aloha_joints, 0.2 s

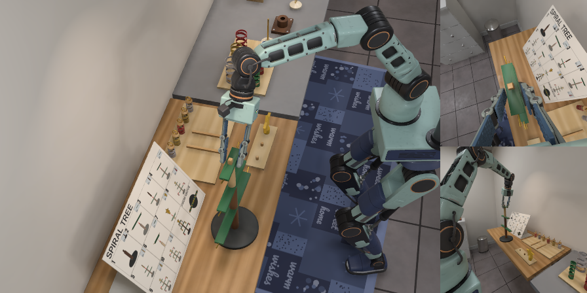R joints -31 29 -14 68 -149 -68 -60, 586 330 1185, 16 44 -88, 95 -33 1, 36. Torso joints 362. Base. Camera 540 1231 2435, 5 -60 -80, -100 -2 -5
[-0.535, 0.501, -0.245, 1.192, -2.607, -1.182, -1.039, 0.26, 0.362, 0.000, 0.000, 0.000]

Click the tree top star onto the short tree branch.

[-0.535, 0.502, -0.250, 1.140, -2.613, -1.229, -1.016, 0.26, 0.362, 0.000, 0.000, 0.000]
